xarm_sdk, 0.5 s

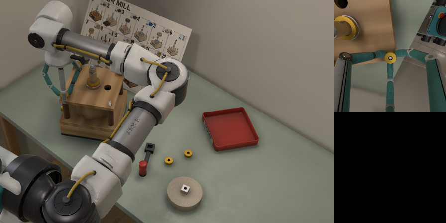R 465 162 184, 0 0 -100, -96 29 0, 22, tips 0 -17 198, 15 9 199, -15 8 199. Camera -316 -581 1272, 61 29 -74, 50 -86 7
arm.set_servo_cartesian([464.6, 162.0, 183.8, 179.8, 0.1, -107.0])
arm.set_gripper_position(107)
arm.move_thumb(0.0, -17.3, 198.3)
arm.move_index(15.4, 9.2, 199.0)
arm.move_middle(-14.9, 8.4, 199.1)

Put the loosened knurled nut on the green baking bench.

arm.set_servo_cartesian([464.4, 161.4, 187.0, 180.0, -0.1, -30.9])
arm.set_gripper_position(36)
arm.move_thumb(0.0, -6.7, 194.8)
arm.move_index(1.0, -1.8, 193.0)
arm.move_middle(2.1, 0.8, 192.9)
